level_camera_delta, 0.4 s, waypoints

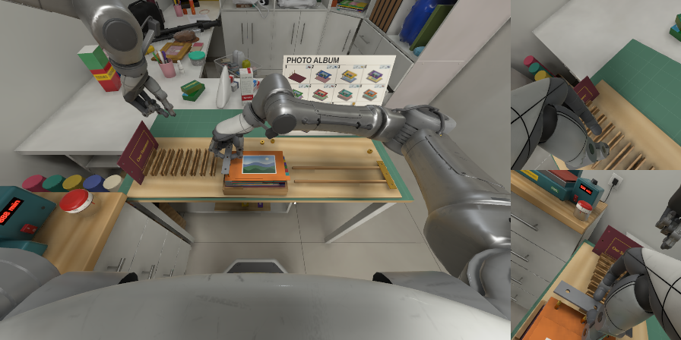R -86 414 336, -13 99 -10, -99 -13 1, 6, tips 17 36 122, 18 67 124, 7 48 68, -11 47 60. L -264 321 434, 39 92 5, 89 -36 -27, 4, tips 16 -36 134, 17 -65 135, 7 -47 80, -11 -43 71. Base. Head 0 55. Camera 541, 0 82 57, 100 0 0

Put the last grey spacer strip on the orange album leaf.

R500502500500500500494t500506498i501493497m500500500r500500500 L357528486530465536501t500500499i500500500m500500500r500500500 B500500500 E500500
